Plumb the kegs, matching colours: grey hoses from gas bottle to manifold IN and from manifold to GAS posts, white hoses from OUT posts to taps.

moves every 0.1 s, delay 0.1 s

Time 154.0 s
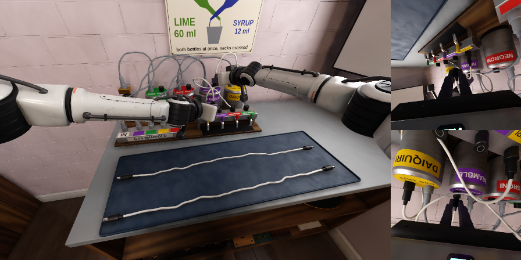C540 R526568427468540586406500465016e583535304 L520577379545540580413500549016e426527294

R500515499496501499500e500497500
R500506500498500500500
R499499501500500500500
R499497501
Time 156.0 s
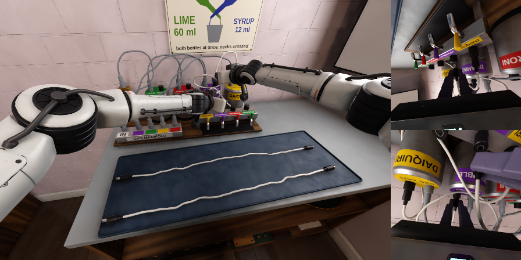C540 R526568426468541586406500465016e584533302 L531583398545541579413500549016e449533294

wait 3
L500499499
hold
L499499500
hold
hold
L500500500
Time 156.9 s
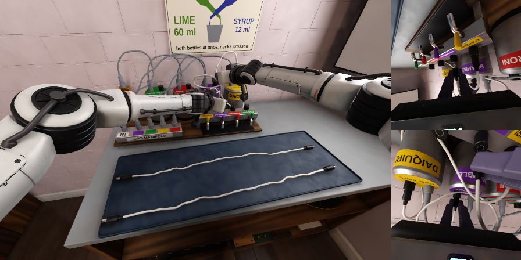C540 R526568426468541586406500465016e584533302 L530583398545541579413500549016e449533294

L500501500
L501502500
L500503500
L500505500
L500507500
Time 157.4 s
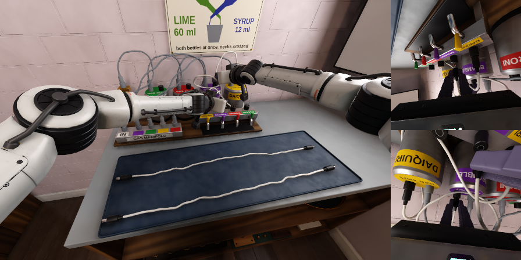C540 R526568426468541586406500465016e584533302 L531584398545541579413500549016e449534294

L501508499499500500500
L500512498498500501500
L501513498
hold
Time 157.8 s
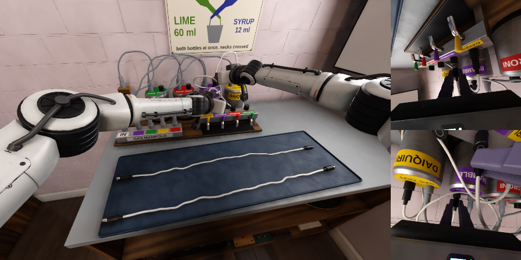C540 R526568426469541586406500465016e584533303 L531586398545541579413500549016e450536294

hold
L501506499
L501511499498500500500
L501517498497500501500
L501522497496501501500
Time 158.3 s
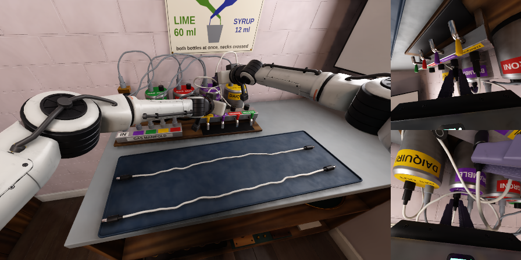C540 R526568426469541586406500465016e584533303 L531587398545541579413500549016e450536294

L501525496495501502500e505509500
L502526495495500502500
L502529495
L502529495494500502500
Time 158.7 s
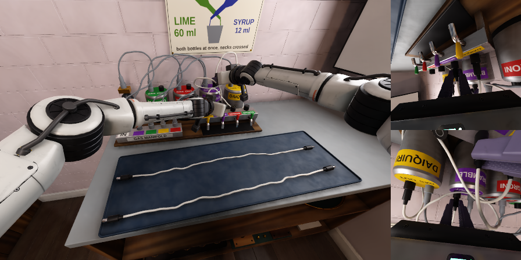C540 R526568426469540586406501466016e584534303 L531588399545542579413500549016e451538295

L501528495
L501519496496500501500
L500509498499500500500
L500502499500500500500
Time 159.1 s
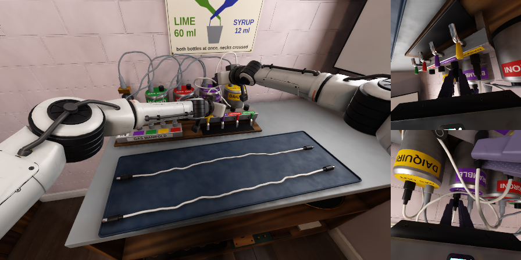C540 R526568426469540586406501466016e583534303 L531589399544542579413500549016e450539294

L500496501501500499500
L500495501
hold
hold
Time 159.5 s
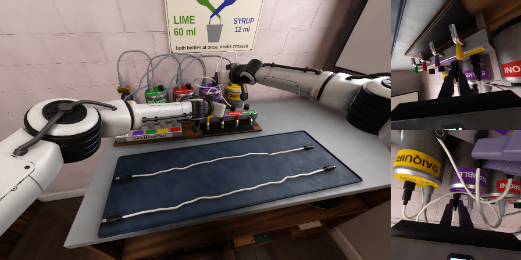C540 R526568425468541586406500465016e584533302 L530588398545541579413500549016e448539294

R500497501501500501511 L500495501502500500511
hold
hold
L500495501501500499500
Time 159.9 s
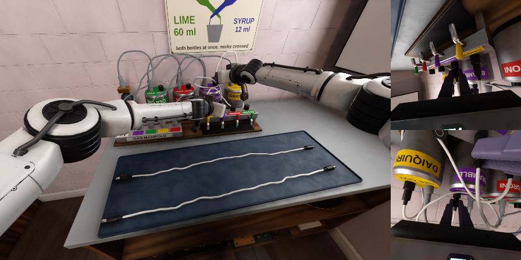C540 R526568425468541586406500465016e584533302 L531588398545541579413500549016e449539294

hold
L500503500
R503502496 L498501497
R505497489 L496497492
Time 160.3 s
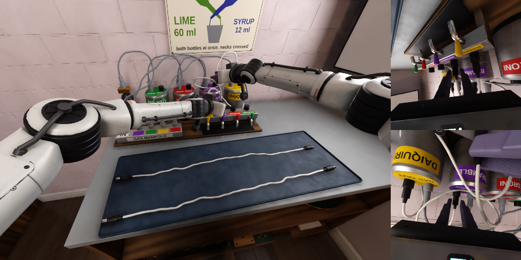C540 R526567426468540586406500465027e584533302 L531587398545540580413500549027e448539294

R508490479 L492493485
R513486467 L488489477e470486500
R516482459e542490478 L484485471
R517479454e541487474 L482484468
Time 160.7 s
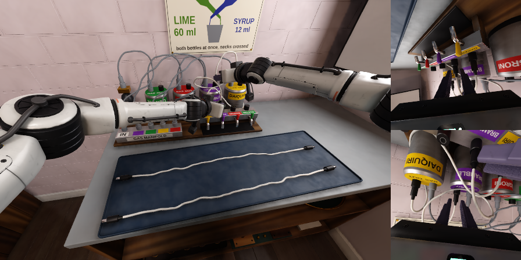C540 R530562415468540586406500466027e599530295 L526583390545540580413500549027e435533294

R517479453 L482483467
R518481453 L482484467
R518480455 L482484468
R516481456 L483485469
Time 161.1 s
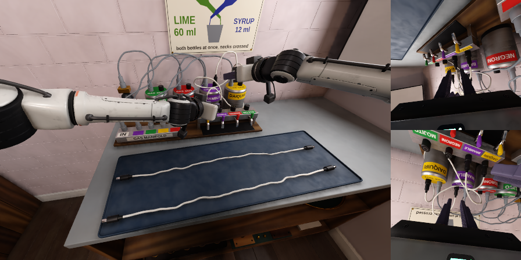C540 R538552394468539586406500466027e615527282 L518575376545540580413500549027e420528291

R513484463 L486489474
R510489474e515496481 L490492482
R506495486e508496489 L494496490
R502499495
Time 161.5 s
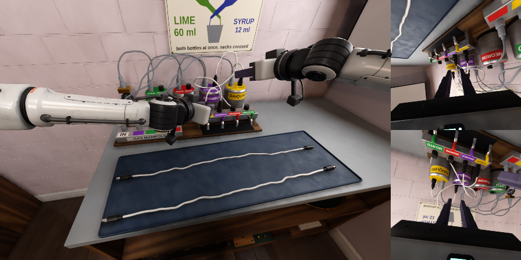C540 R543546381468539586406500465027e621526275 L513571367545540580413500549027e414525289

R500501499
hold
hold
B500500495
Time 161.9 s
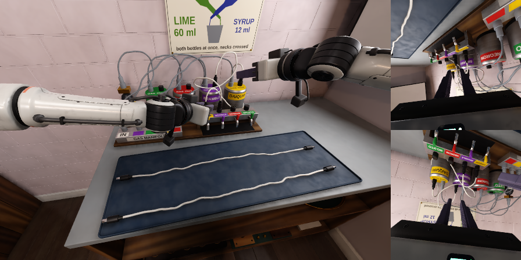C540 R543546380468540586406500465027e622526274 L512571366545540580413500549027e413525288

B500500481
R501500500 L501500500 B500500467
L502500500 B500500462
B500500471
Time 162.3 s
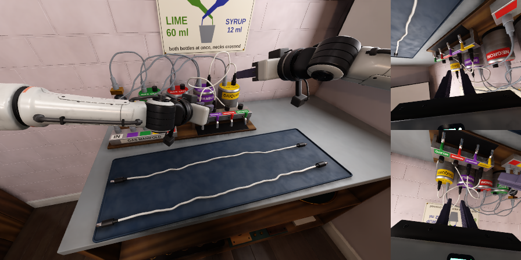C540 R543546380468540586406500465027e622526274 L512571366545540580413500549027e413525288

hold
L498500500
hold
R500501500
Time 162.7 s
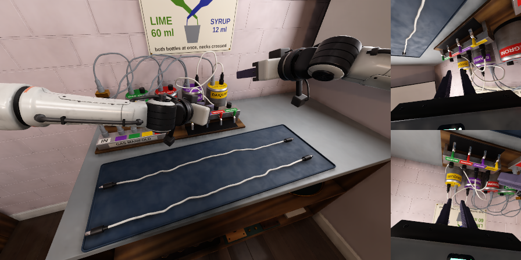C540 R543546380468540586406500465027e622526273 L512571366545540580413500549027e413525288

hold
hold
R504500496499498497500 L497500494498501502500
R508500491497496494497 L493500487496502505497
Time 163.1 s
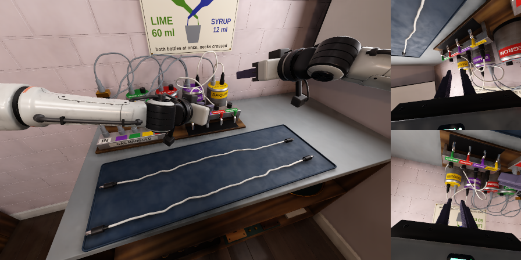C540 R543546380468540586406500465027e622526274 L512571366545540580413500549027e413525288

R514501486495493490500 L487501478494504508500
R519503482493490486500 L481503471491506512500
R522507481491487482500 L476505468488507515500
R522511483489485480500 L473508469485507517500e498454477
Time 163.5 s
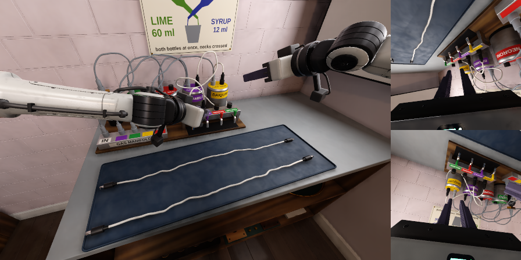C540 R549547374466550579411510456024e625525268 L507571357544552573416494554025e409515284

R521516489489484479500 L471511475485508518500e502461480
R519519493489483478500 L470512480485508518500e501476486
R518522496489483478500 L469513484485508518500
R518522498489484478500 L469514484485508518500
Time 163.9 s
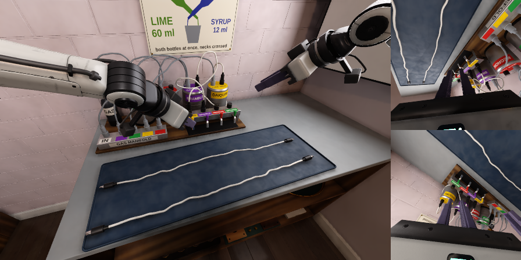C540 R559554368470575559433527431024e623521271 L492576345533578553427486567024e407500275

R519522499489484478500 L470514484485509518500
R519521498490484478500 L470514484485509518500
R520520498490484478500 L470513484485508518500
R521520499490485478500e479489518 L469511484485508518500e513499507
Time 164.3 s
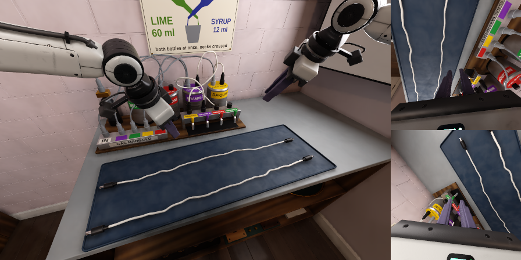C540 R568564367485591539463532413024e615518279 L479582338515594530441484579024e409501277

R521520499490485478500 L468511484485508518500e515499507
R521518499490484478500 L468511485486508518500e515502508
R521520499490485479500 L468511485487508517500e514504508
R521523498490486480500 L467512484487508516500e512504507
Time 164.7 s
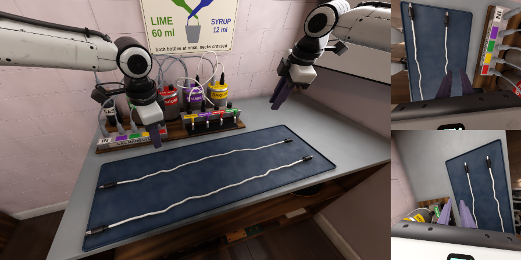C540 R576571367505597525491525404024e608515285 L467586332494599511454487588024e413502279

R522528497492488483500 L467516482489507515500
R523534496493489485500 L468519481491505513500
R524540494494491487500 L468522480492504510500
R523542493495493490500 L469523480493504508500
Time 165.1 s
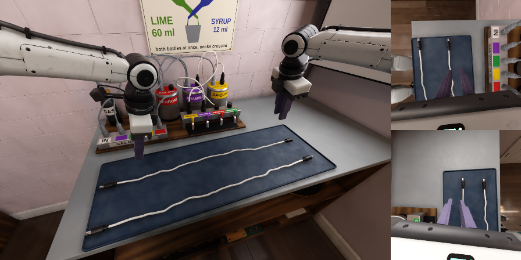C540 R585583365527595515515511402024e603518289 L452593325473596496465494594024e416504282

R520540494497494492500e504512501 L472522481494503507500e489513502
R517534495497495493500 L478519484495502506500e490514503
R512525496498496495500 L484516489497502504500
R507518498499498497500 L490512493498501503500
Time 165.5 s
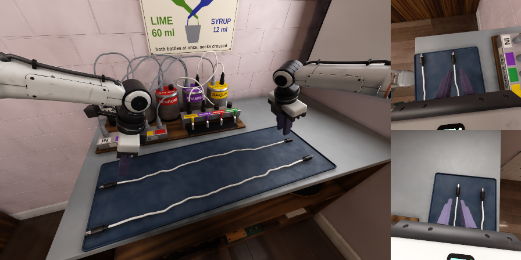C540 R594601362539591512525502403024e604523291 L440602317462592489470499595024e411509282

R503511499 L496508496
R500507500 L499506499
R500503500 L500504501
R500501500
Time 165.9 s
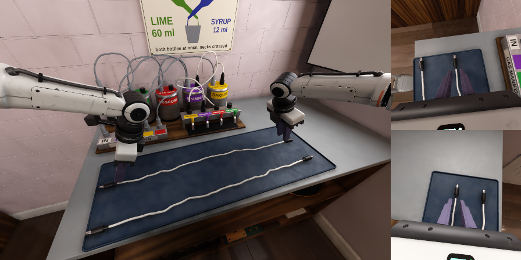C540 R596607362541590512527500404024e605526291 L437607315460591487471500596024e411512283

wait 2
R500500500
hold
R502500500500500500503 L499501499500501500503
R508501502 L493501497e490505497
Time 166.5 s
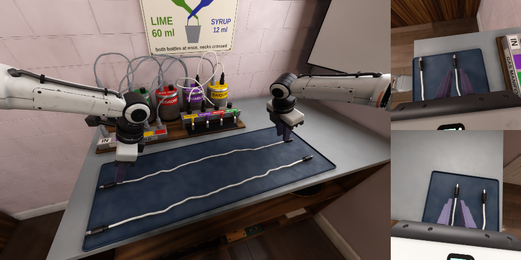C540 R596607362541591512527500404024e605526291 L437607315460591488471500596024e411512283

R515502505 L486501495500501500500e481509494
R520504506499499500500 L481504494500502500500
R521507506 L480507494500502500500
R516509505 L485508495
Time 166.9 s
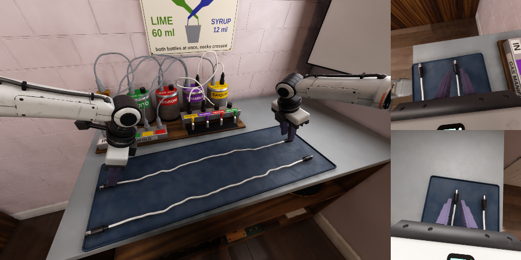C540 R603608364541591511528499404027e606527290 L431608313459591489474500597027e405514281

R509509503 L491509497500501500500e490509497
R504510502 L496511499e493512500
R501513500 L499513500e497514503
R500512500 L500511500
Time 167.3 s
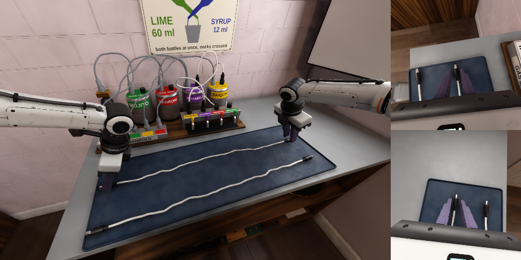C540 R607613365541591511528499404027e606530290 L427613312459591489475500597027e400518280

R500508500 L500509500
R500504500 L500505500
hold
hold
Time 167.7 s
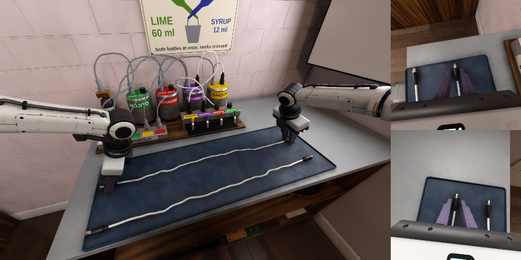C540 R607616365541591511528499404027e606531291 L427616312459591489475500597027e400521281

R500500500500500500473 L500500500500500500473
hold
hold
hold
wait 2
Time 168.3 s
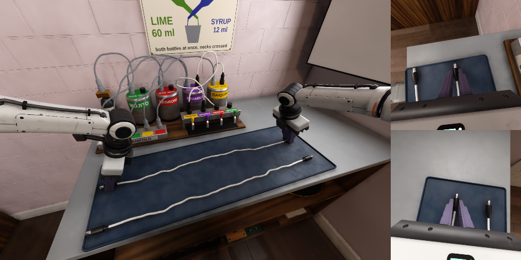C540 R607616365541591511528499404016e606531291 L427616312459591489475500597016e400521281

hold
hold
R498494500 L501495501
R496488499500501501500 L503488502501499499500
R493479499500503503500 L506478504502497498500
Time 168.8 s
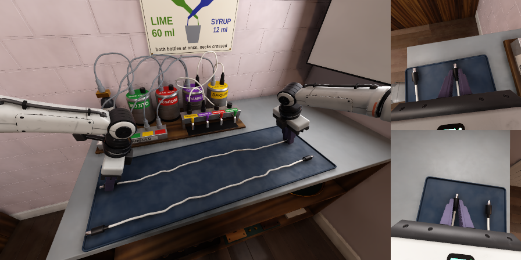C540 R606614365541591511528499404016e606530290 L428614312459591489475500597016e400520280

R490472498500506506500 L508469507503495496500
R486464499500510509500e498484498 L511459514505491492500
R482460499500514512500e496484499 L513453519506487489500
R479457500501517515500e497487499 L514450523508484487500
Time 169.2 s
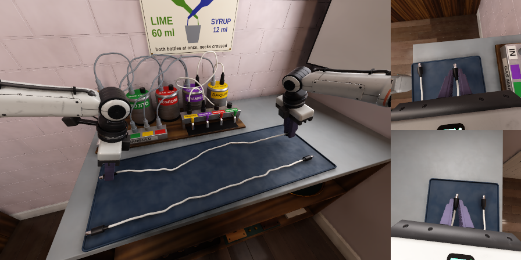C540 R602603364534594508519502402016e606526290 L431602315466594491467497594016e398515277

R478458500501519518500e496487501 L515448525509482485500
R477457501500520519500 L516447526510481485500
R477457501500520518500 L515448527510481485500e497486489
R476460501502519518500 L516451528511482485500e498486490
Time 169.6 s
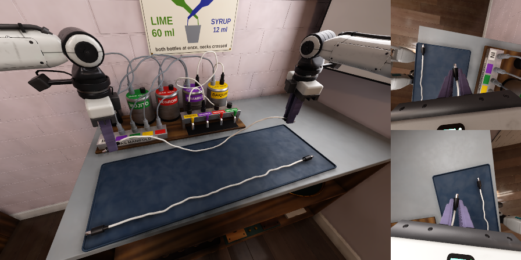C540 R592582365507600503486504401016e604519290 L439576327492600499439496579016e395507271

R475463501504518518500 L517455529513483486500e498489492
R474468500507517518500 L519461530515484487500e498492492
R472473500509516519500 L520468532517485488500e498493493
R471477499511515519500 L521472533519486489500
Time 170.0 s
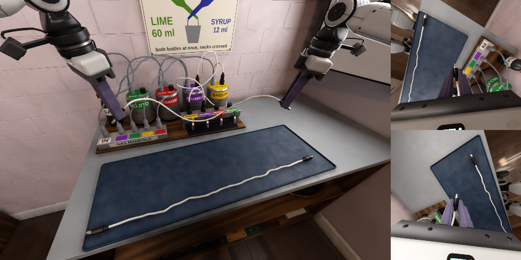C540 R580566365482598513459504409016e610517284 L447558340511597519420497560016e394503268

R471479498513515519500 L521475534521486490500
R470480497513515519500 L521476534521486490500
R470479498513514519500 L521476533521486490500
R471479500513514518500 L521476533521486491500e507491499
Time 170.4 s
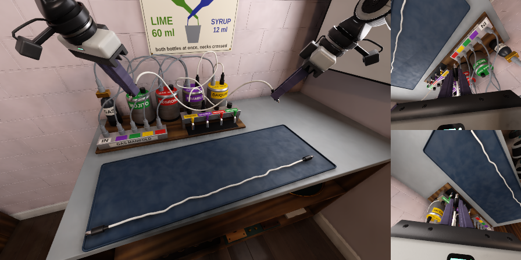C540 R567557364462585537437506422016e623522271 L456546355517584551409495540016e394501266

R472480502513514518500 L520477534521487491500e511490501
R471483508514513517500 L518481538520488491500e514494507
R470487518514511516500 L514489544519490492500e516500514
R469495530513508514500 L511498550518492495500e519506520
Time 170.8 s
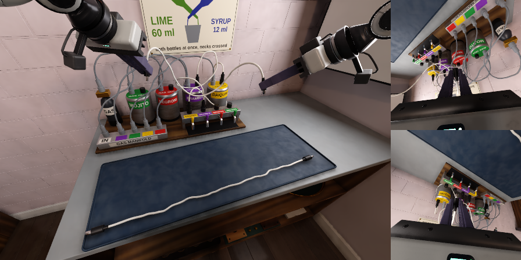C540 R554549367453563562422503438016e627526266 L464537371515563576402498521016e400498270

R469501538512506511500 L509506554517494496500e522514525
R471510539510504508500 L507511554513496497500e524520527
R474517537508502506500e482502526 L504514552510497499500e525523527
R479525533505502504500e481504525 L503516549506498500500e527523525
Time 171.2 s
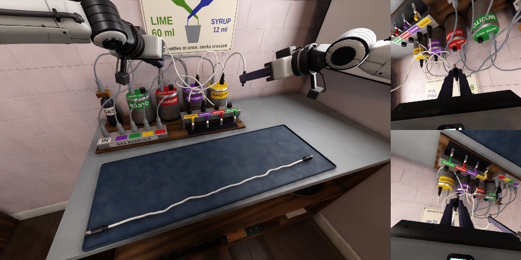C540 R543550380450546574417500444016e623526272 L468539391512546588401500514016e408503278

R483531529e481507524 L503517545503499500500e529523522
R485534526501501500500e481510523 L502518539e529524519
R486534523 L502520534e529525517
R488532521 L501522527e524523513
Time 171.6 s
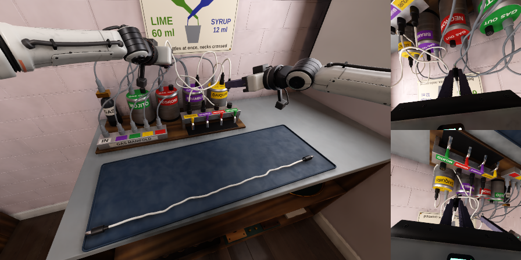C540 R534562393450541576416499445016e615529283 L471546410511541591401500512016e421513287

R489531519 L500524519
R490528515 L499525510
R492525512 L500525503
R495519509 L499520500
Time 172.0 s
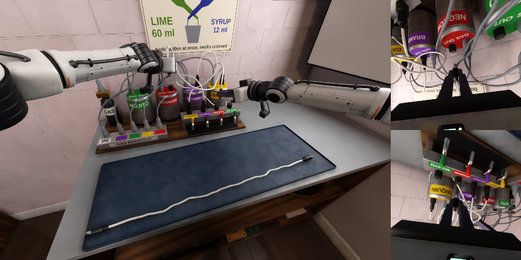C540 R529576401450541576416500445016e607535290 L471556419511540591401500512016e429522292

R496514507 L499515499
R498509504 L499510499
R499504501 L500506500
R500502500
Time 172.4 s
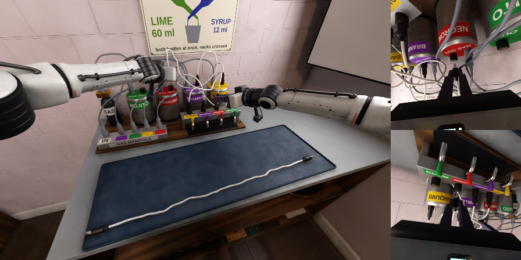C540 R527583405450541577416500446016e603539293 L471563419511540591401500512016e428525292

R500502500 L500501500
R500501500
hold
L500501500
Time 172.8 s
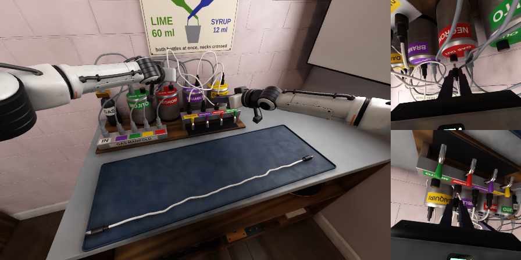C540 R527583405450541577416500446016e603539293 L471563419511541591401500512016e428526292

hold
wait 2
R500501500501499500500 L500501501
R500502500 L501503501
R500504500 L501504501
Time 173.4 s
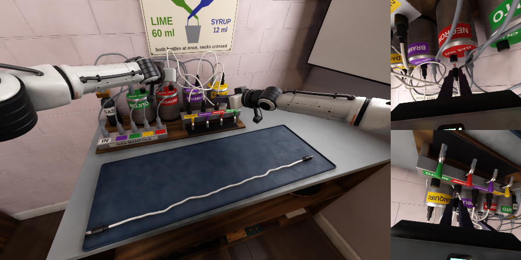C540 R527584405450540577417500445016e603539293 L471564419511541591401500512016e429526293

R500504500 L500503500
R500504500 L500505500
R500506500499500499500 L499507500
R500510500 L500510500499500500500
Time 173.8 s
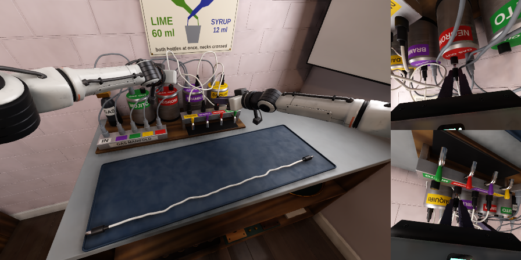C540 R527585405450540577417500445016e603540293 L471565419511540591401500512016e429527293

R501514499498500499500 L500513500498500500500
R501515499
L501512501497500500500
hold
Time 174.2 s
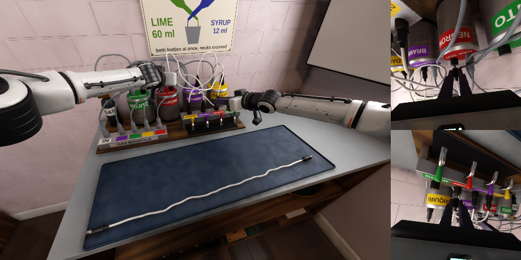C540 R527585405449539577417500445016e603541294 L471566420511540591401500512016e429528294

hold
R500506500
R499499501498500499500
R498497502 L500511500
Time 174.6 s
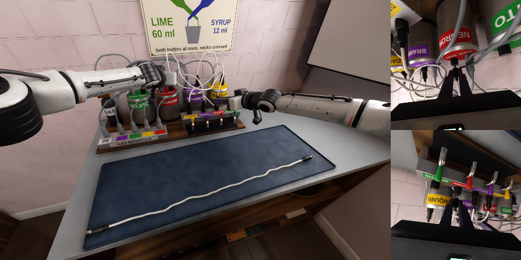C540 R527585405450541576417500445016e603539294 L471567419511541591401500512016e429528293

R498498503
R499503502
R500507501
R501511501
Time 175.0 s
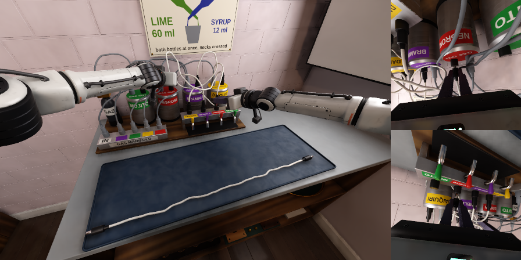C540 R527585405450541576417500445016e602539294 L471567419511541591401500512016e429528293

R501513500498500499500
hold
R501511500
hold
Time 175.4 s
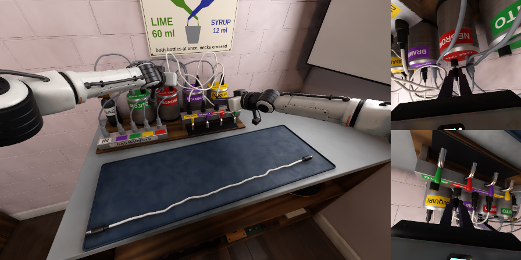C540 R527586406449541576417500445016e602540295 L471567420511541591401500512016e429528293

hold
R500512499500500500500 L501516500497500500500e504502501
R501512498502501501500 L501522499495500500500e505504501
L501528499494500501500e505508502
R501511499498500500500 L501533499493500501500e506509502
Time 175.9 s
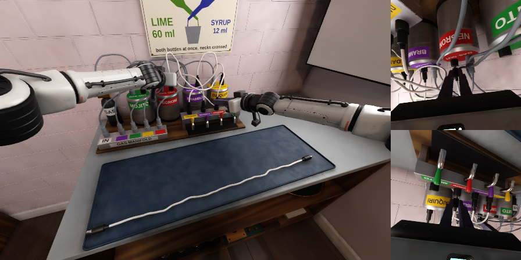C540 R527586406449537578416501445016e603545294 L471567420511541591401500512016e429528294

L501537498
R500512499 L501541498492500501500
R501517498496500498500 L502539498
R501523498495500497500 L501536498
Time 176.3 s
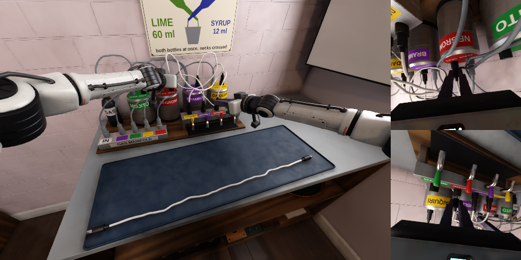C540 R527587406449536578416501445016e603547294 L471569421511541591401500512016e430529295

R501529497494500497500 L501526499494500500500
R502533497493500496500 L501515500497500500500
R502537496492500496500 L501507500498500500500
R503540495491500495500 L501501501499500500500
